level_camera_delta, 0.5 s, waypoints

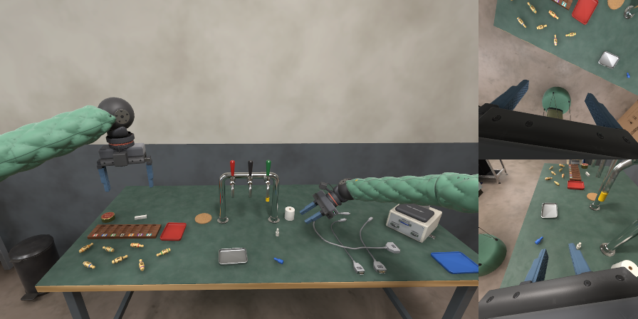R 280 587 823, -79 61 -3, -19 -21 96, 41. L -325 325 612, 0 100 0, 98 0 22, 110. Camera 1555, 0 37 93, 100 0 0

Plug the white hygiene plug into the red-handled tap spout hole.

R444602577477548524500 L500500500500500500500
